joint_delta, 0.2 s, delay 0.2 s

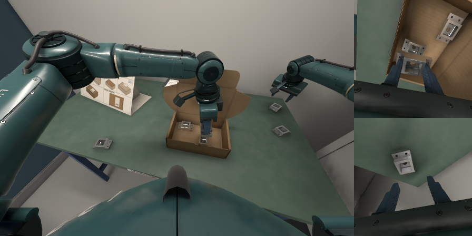R joints 93 48 -104 47 76 -65 59, 630 -550 78, 29 -37 -88, 80 60 2, 58. L joints 102 3 -97 90 103 -75 -8, 392 -106 122, -1 -16 -99, 100 -7 0, 41. Torso joints 338. Base. Head 0 46. Camera 110 0 447, 70 0 -72, 0 -100 0

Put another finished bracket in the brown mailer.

R502501500502500498500500 L428401459401456543431491 T498
